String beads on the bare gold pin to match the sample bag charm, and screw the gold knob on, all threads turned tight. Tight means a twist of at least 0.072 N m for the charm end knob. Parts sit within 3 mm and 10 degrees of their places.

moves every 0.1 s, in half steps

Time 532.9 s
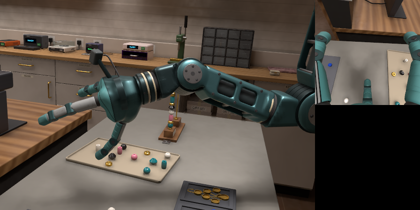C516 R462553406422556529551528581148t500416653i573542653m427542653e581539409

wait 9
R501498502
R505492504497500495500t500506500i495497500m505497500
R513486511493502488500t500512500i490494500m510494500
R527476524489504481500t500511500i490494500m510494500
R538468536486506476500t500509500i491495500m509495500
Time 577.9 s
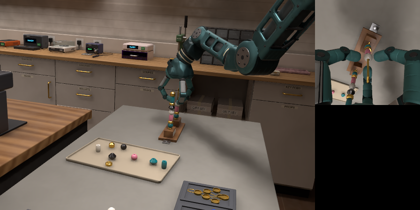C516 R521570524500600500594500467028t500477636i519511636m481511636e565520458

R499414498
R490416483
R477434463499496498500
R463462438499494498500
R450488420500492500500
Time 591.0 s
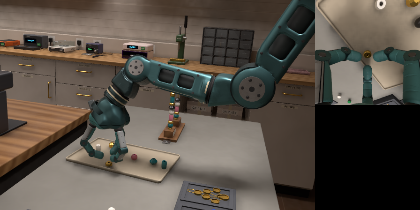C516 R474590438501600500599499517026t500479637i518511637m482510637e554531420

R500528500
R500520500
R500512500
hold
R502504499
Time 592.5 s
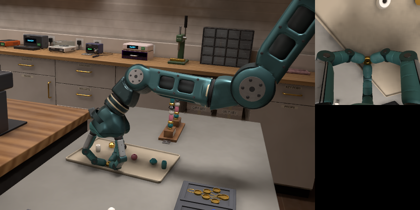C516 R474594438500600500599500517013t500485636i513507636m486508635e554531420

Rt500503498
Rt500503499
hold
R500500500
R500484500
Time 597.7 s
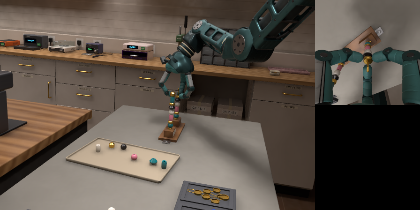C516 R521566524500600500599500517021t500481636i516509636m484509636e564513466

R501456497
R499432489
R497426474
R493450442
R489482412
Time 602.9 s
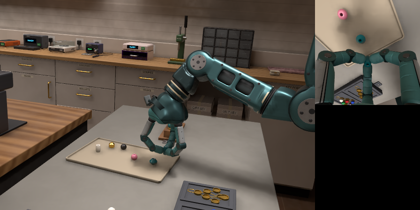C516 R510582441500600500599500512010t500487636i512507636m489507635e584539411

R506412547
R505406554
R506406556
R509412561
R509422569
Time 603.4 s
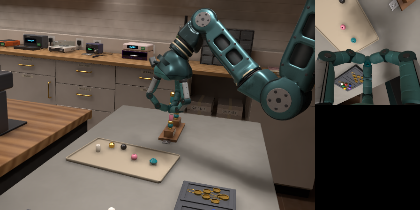C516 R512557456500600500599500512010t500487636i512507636m489507635e572536422

R511446585
R513472601
R514494607
R514506607
R515512609
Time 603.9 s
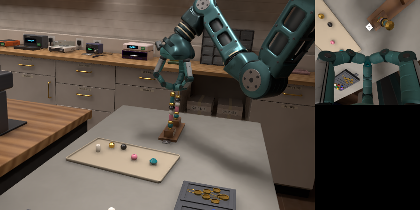C516 R516550482500600500599500513010t500487636i512507636m489507635e565530440

R514510607
R514510607
R512510608
R513510605
R514508598
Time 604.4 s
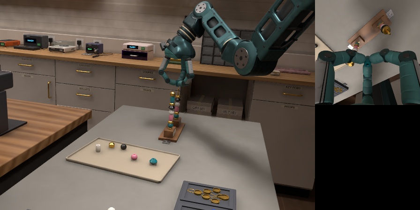C516 R519553511500600499599500513010t500487636i512507636m489507635e563519458

R510508575i496497498m504497497
R505504550
R504502523
R501500506
hold
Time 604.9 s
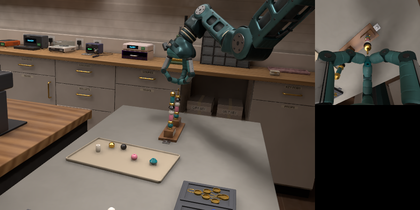C516 R521554523500600500599500513010t500487636i512507636m489506635e563512467

hold
R498510501
R499518503i496496497m504496497
R500520500i496496497m504496497
R500518500i496496497m503496497
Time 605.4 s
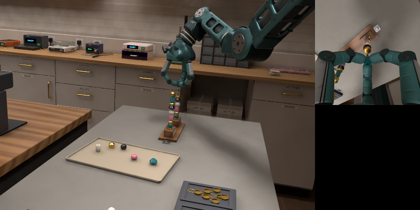C516 R521557524500600500599500512010t500487636i512507636m489506635e563513466

R500520500i496496497m503496497
R500522500i496496497m503496497
R499524498i496496497m503496497
R499524498i497497498m502497498
R500514500t500501499i499499499m501499499
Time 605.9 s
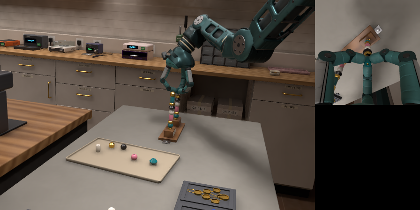C516 R521563524500600500599500513010t500487636i512507636m489506635e564513465

R500504500t500499500i501500500m499500500
Rt500498500i501501500
Rt500498500i502501500m498501500
Rt500497500i502501500m498501500
Rt500495500i505503500m495503500
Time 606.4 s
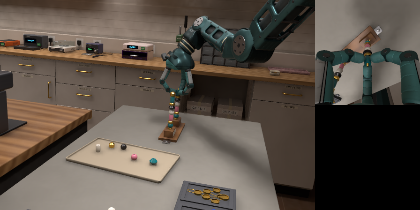C516 R521564524500600500599500512015t500484636i514508637m487508636e564513465

hold
hold
Rm498501501
hold
Rt500499501
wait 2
R500476500
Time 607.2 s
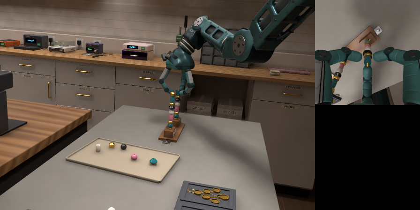C516 R521564524500600500599500512025t500479637i518510637m482510636e564514465

R497454495
R476452474
R453466446
R437482425500502500500
R429494418
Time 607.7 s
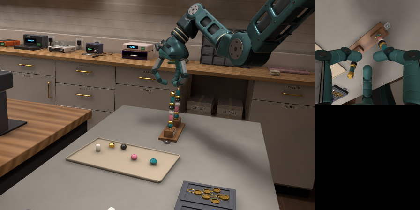C516 R512554514500600500599500512025t500479637i518511637m482510636e560516460

R428500417
R428504417
R430514420
R431528422498502501500
R437548425
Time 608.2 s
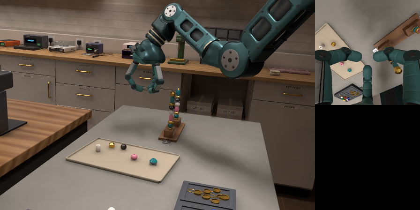C516 R493557492500600500599500511025t500479637i518511637m482510636e552522447

R442562434
R446570436
R447570438500502500500
R448570440
R450566443
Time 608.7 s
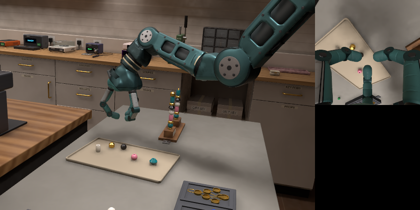C516 R478576474501600500600499510025t500479637i518511637m482510636e548524437

R461550455
R474534471
R488518486
hold
hold
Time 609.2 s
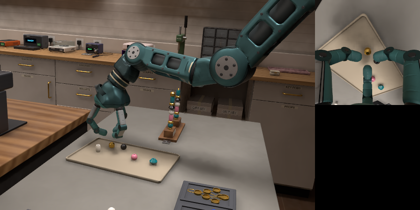C516 R472584467501600500600499510025t500479637i518511637m482510636e545523435

hold
R501514497
R501528497
R502534499
R501532502
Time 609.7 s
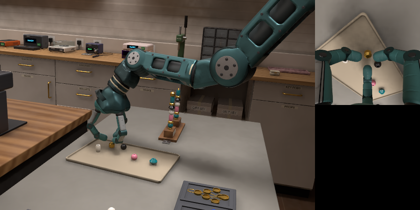C516 R472589467500600500600500510025t500479637i518511637m482510636e545523435

R500528500
R500520500
R500510500
hold
R500500500
Rt500503500i497498500m502499500
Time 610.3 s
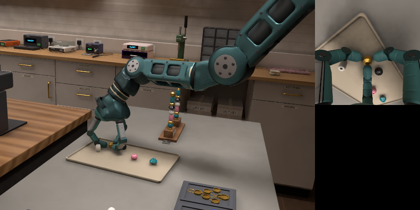C516 R472593467500600500600500510025t500479637i518511637m482510636e545523435

Rt500506500i495497500m504498500
hold
Rt500505500i495497500m504497500
Rt500504500i495497500m504497500
Rt500499499i500500499m502499500
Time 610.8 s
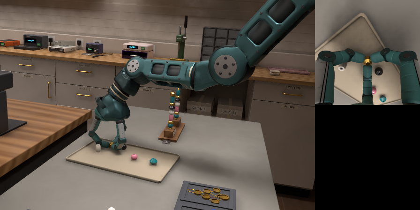C516 R472593467500600500600500510013t500485638i513508638m487508637e545523435

Rt500501498i497498497m502499498
Rt500503497i494497495m505497496
Ri495497497m504498497
Rt500502499i497498498m503498498
hold
hold
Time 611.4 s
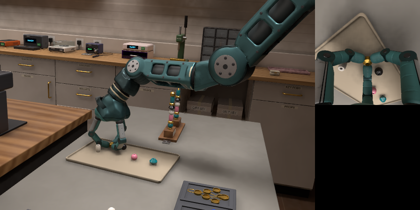C516 R472594467500600500600500510013t500485636i513507636m487507636e545523435

R500482500
R501462502
R506446506500496500500
R514438513500490500500
R523426524500482500500
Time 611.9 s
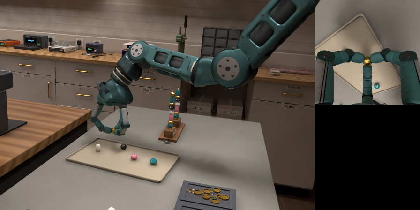C516 R474581469500600500599500515013t500485636i513507636m487507636e546524435

R531414535500474500500t500503498i496497497m504498497
R535406542500470500500i496497497m504497497
R537408546499470498500i495497497
R544418553499470498500m504497497
R554432564499472498500m504497497
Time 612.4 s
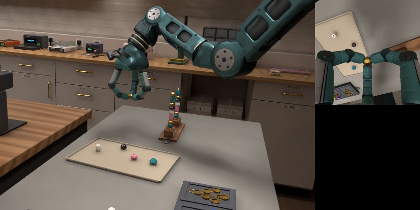C516 R485558481499600501591500541013t500485636i513507636m487507636e547520444

R562458573499478498500i496497497m504497497
R568484581499484498500
R572498583499486498500i497497498m503497498
R572502583500488500500t500502499i497498498m502498498
R571502582500488500500m502498498
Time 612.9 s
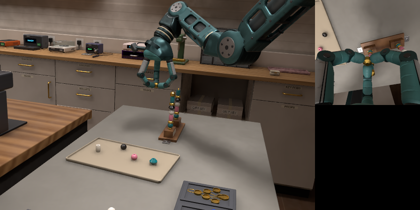C516 R503554503499600500584501554013t500485636i513507636m487508636e553515458

R571502582500488500500i497497498m503498498
R568502581502488499500i497497498
R565502574502488499500
R551502558499490498500
R534502540500494500500
